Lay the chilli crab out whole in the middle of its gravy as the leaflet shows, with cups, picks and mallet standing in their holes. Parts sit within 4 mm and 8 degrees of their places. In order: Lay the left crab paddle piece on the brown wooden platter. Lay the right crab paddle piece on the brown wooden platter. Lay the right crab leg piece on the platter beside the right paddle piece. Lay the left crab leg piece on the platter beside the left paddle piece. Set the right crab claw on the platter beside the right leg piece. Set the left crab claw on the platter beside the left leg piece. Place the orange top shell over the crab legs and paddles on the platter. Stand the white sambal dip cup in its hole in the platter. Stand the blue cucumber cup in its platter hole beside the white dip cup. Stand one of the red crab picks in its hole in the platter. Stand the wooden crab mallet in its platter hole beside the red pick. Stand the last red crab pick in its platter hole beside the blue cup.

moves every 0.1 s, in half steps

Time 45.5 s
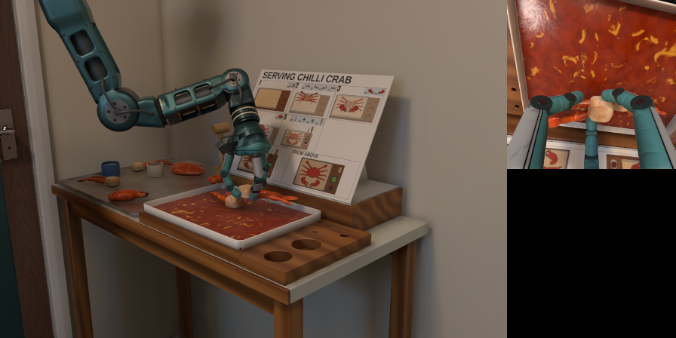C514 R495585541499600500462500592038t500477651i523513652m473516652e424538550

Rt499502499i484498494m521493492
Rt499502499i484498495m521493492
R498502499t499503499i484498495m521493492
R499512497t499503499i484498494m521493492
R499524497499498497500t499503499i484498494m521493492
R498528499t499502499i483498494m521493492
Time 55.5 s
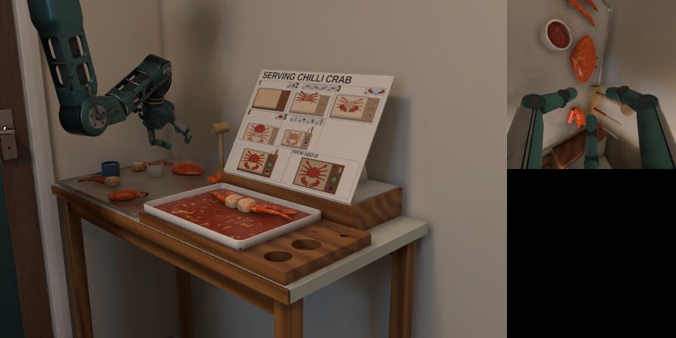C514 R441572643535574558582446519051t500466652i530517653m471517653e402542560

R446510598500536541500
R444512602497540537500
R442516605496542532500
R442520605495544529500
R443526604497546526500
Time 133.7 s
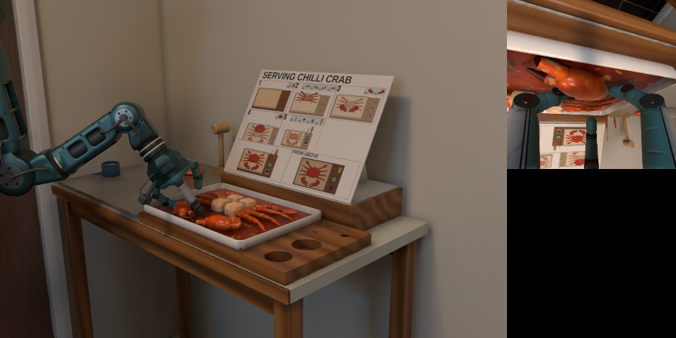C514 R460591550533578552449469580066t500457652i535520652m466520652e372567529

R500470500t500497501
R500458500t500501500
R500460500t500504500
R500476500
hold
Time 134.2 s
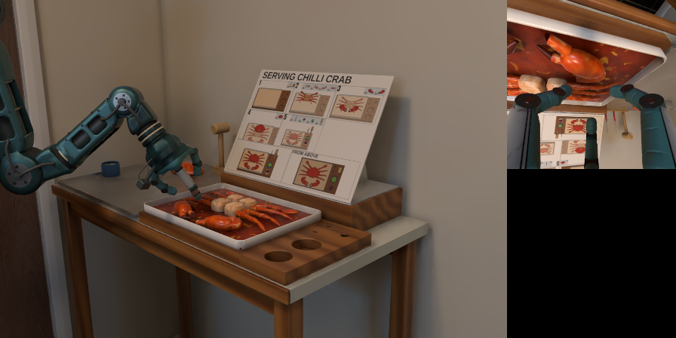C514 R460582550533578552449468580065t500458653i535520653m465520652e376567530

R501498502
hold
hold
hold
R498480504511506501500t500495499i505503500m495503500
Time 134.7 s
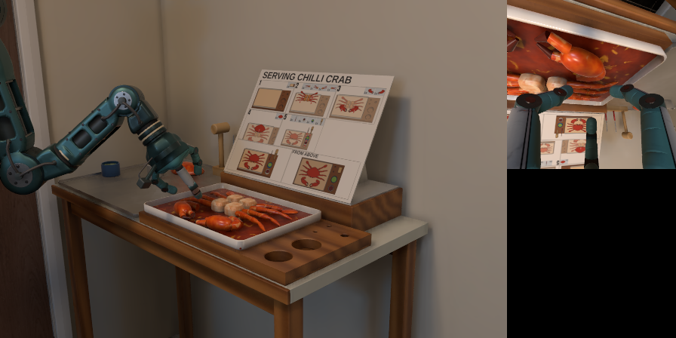C514 R460582551533578553449467580065t500458653i535520653m465520652e376567530

R496458511523514501500t500490499i509505500m490506500
R494450527531520502500t500485500i513508500m486508500
R491454545539522505500t500483500i515509500m484509500
R489462560542526508500t500483500i516509500m484509500
R487470567542528511500t500488500
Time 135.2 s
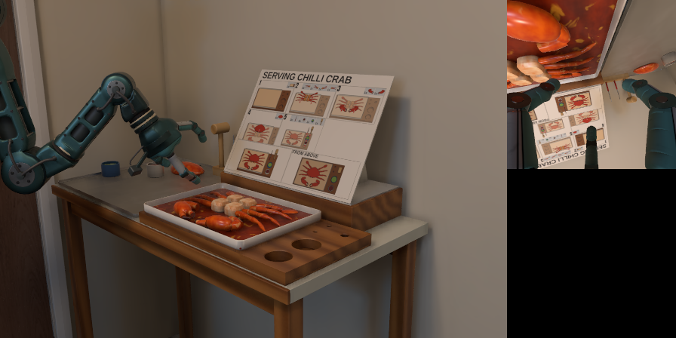C514 R458569562544559568468440573112t500435653i555532653m444532653e377566530

R487480573543528516500
R486486576543530518500
R485492574541530520500
R487494573538530522500
R487496573535530525500
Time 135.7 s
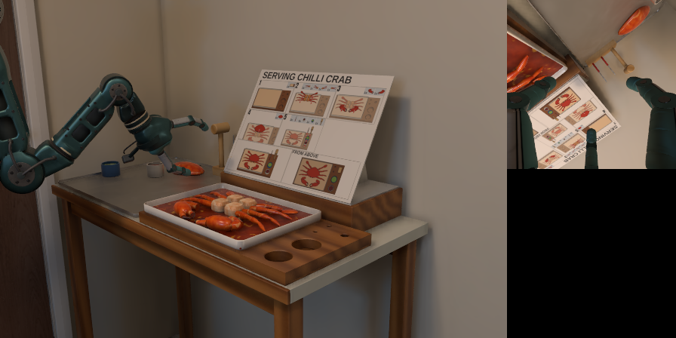C514 R455566583556541572500413549120t500431653i559534653m441534653e373567532

R488498574534532526500
R486500576534532529500
R488502574530532532500
R490504573527532534500
R488504572526532536500
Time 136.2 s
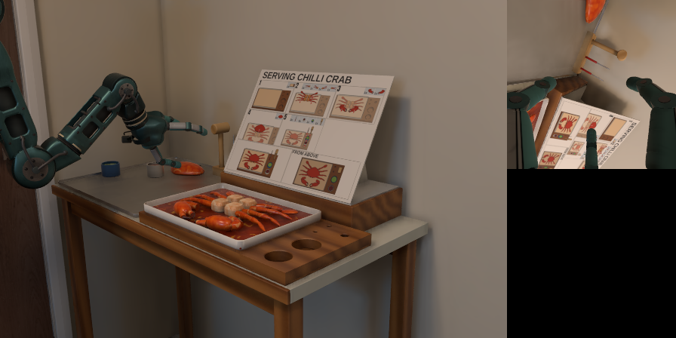C514 R452566604566538564537409516120t500431653i559534653m441534653e375566538

R487506573522532537500
R488508572520532538500
R490508573517532541500
R488508572513532542500
R488510572510532542500
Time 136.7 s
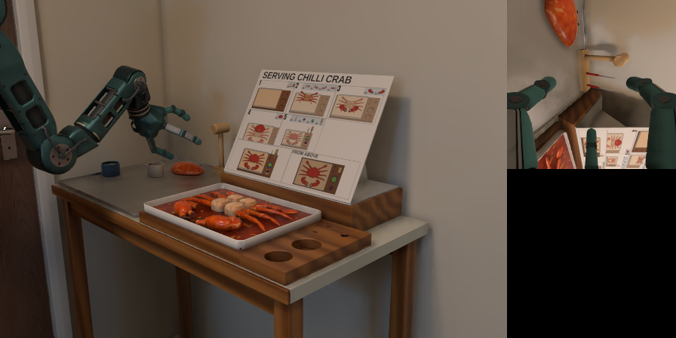C514 R449569624567554550568428486120t500431653i559534653m441534653e383562551

R490512570508532543500
R491512572506532543500
R490512573503532543500
R491514572500530543500
R491516569497528542500
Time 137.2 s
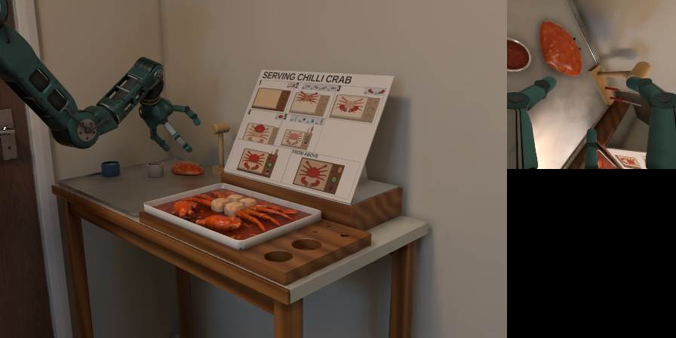C514 R446573643554578533583460460120t500431653i559534653m441534653e392551568

R490516562495526539500
R491514553495524534500
R494512542497518527500
R495510531496512520500
R498506515498506510500
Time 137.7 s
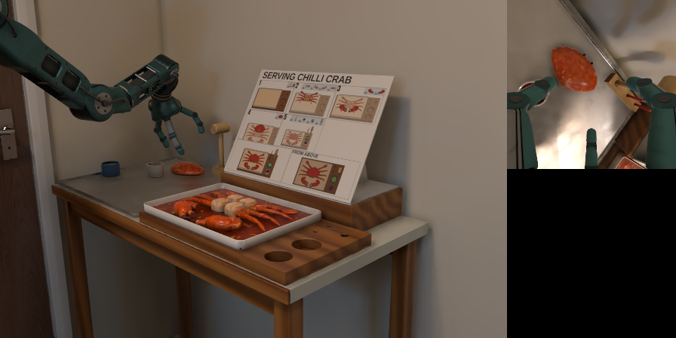C514 R444577655536591521582480446120t500431653i559534653m441534653e399537581

R501502504500502503500
hold
hold
R499500498
R494500500 B501500499
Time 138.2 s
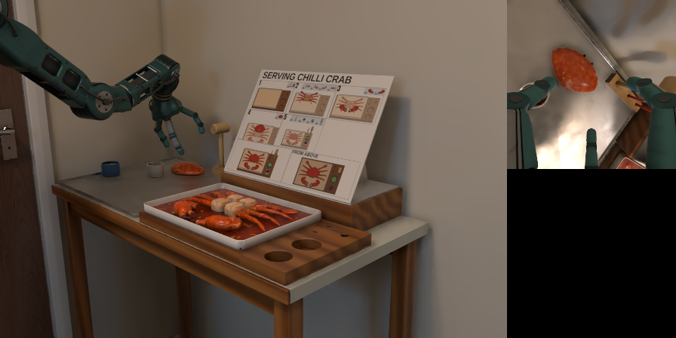C514 R444577655536591521582480446120t500431653i559534653m441534653e400537582

R492502499500498500500 B502500497
R490502498 B504500495
R489500496 B506500492
R483500496500498500500 B507500490
R478500496 B508500488
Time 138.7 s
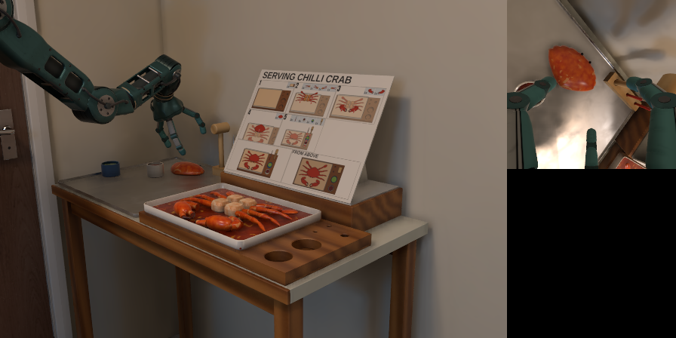C514 R446577654536591521581480445120t500431653i559534653m441534653e401539582

R469500496500496500500 B509500487
R463500499500496500500 B511500486
R458500499500496500500 B512500484
R456500498500494500500 B513500482
R453502499500494500500 B514500481
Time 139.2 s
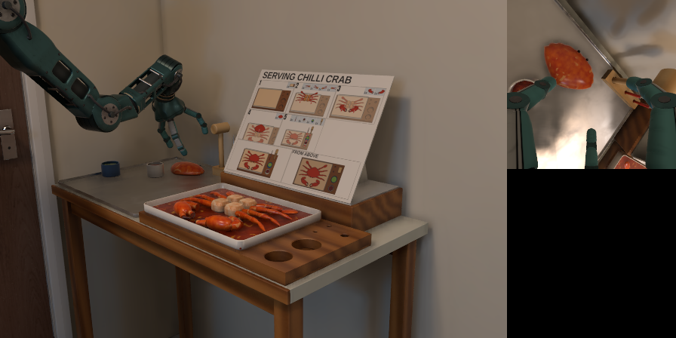C514 R447577653537591521580480444120t500431653i559534653m441534653e403544581

R449500501499494501500 B515500480
R443500502499492501500 B515500479
R443500502500492500500 B516500479
R439502502500492500500 B516500479
R439500503500492500500 B516500478
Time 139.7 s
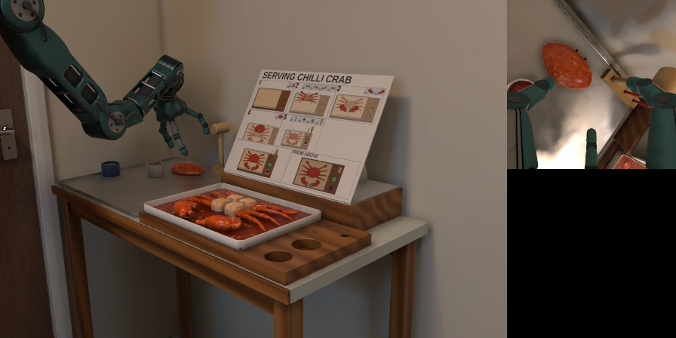C514 R448577652537591520580480444120t500431653i559534653m441534653e406549582

R439500501500492500500 B516500477
R438500501500492500500 B517500478
R438500505500492500500 B516500479
R440500507499492502500 B515500479
R442500505499492502500 B515500480
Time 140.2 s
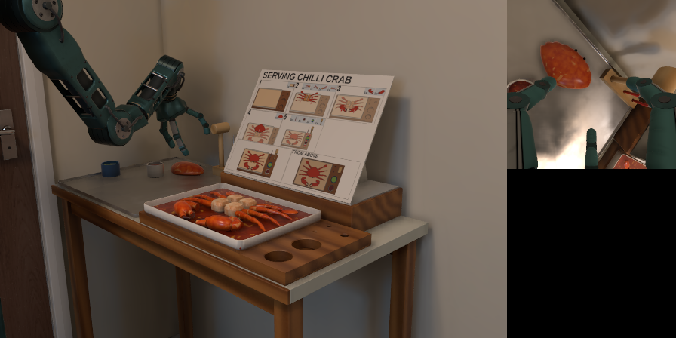C514 R448577652537591519580480443120t500431653i559534653m441534653e409553582

R442500503502492501500 B514500481
R445500506502492501500 B513500482
R448500506500492500500 B512500483
R452500505500492500500 B511500486
R456500506500494500500 B510500487
